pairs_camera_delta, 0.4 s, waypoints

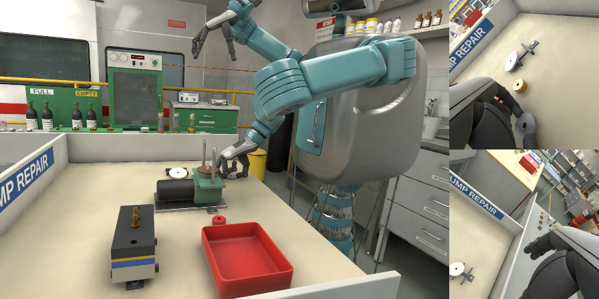R -30 -292 823, -6 97 24, -99 -3 -13, 96, tips 15 -12 123, 21 106 124, 4 106 125. L 21 94 825, -6 97 24, 96 -1 28, 17, tips 17 -25 106, 17 -68 107, 6 -45 62. Base. Camera 284, 6 -97 -24

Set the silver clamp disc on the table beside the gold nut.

R: position x=+0 y=+0 z=+0 | L: position x=+0 y=-1 z=+0 grip=+1 thumb thumb_x=+0 thumb_y=+1 thumb_z=+0 index index_x=+0 index_y=-1 index_z=+0 middle middle_x=+0 middle_y=+0 middle_z=+0 | base forward=+0 left=+0 turn_left=+0.0
